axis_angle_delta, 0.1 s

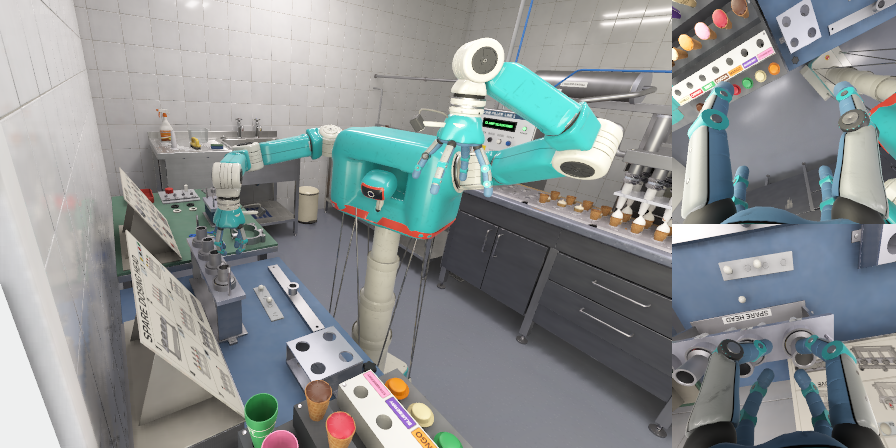R 538 -209 269, 1 1 -100, 96 27 1, 38, tips 0 -26 123, 26 0 123, 0 26 123, -25 0 123. L 391 322 572, 0 0 -100, 0 -100 0, 126, tips 0 73 123, 73 0 123, 0 -73 123, -73 0 123. Base. Camera 1037 540 736, -73 -56 -39, -63 77 8

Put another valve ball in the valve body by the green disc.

right position: -4.4 -2.0 -2.2; rotation: 0.09 1.00 -0.05 0.3; gripper: 4.0; thumb: 0.0 -0.1 0.0; index: 0.1 0.0 0.0; middle: 0.0 0.1 0.0; ring: -0.1 0.0 0.0
left position: 0.0 0.0 0.0; rotation: 0.33 -0.94 -0.02 0.1
base: 0.0 0.0 0.0
